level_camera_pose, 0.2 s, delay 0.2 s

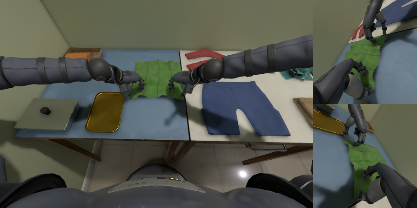R 101 483 380, 0 100 0, -71 0 71, 40, tips 15 19 124, 24 74 126, 7 75 125, -10 40 66, -21 39 60. L -101 483 382, 0 100 0, -71 0 -70, 40, tips 15 -19 125, 24 -74 126, 6 -74 125, -10 -40 66, -21 -39 59. Base. Head 0 57. Camera 515, 0 84 54, 100 0 0
R525621345500600500429500571040t500500500i500500500m500500500r500500500l500500500 L475621345500600500429500430040t500500500i500500500m500500500r500500500l500500500 B500500500 E500500

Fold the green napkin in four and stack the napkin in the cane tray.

R525623345500600500429500571041t500499500l501500500 L475623346500600500429500430040
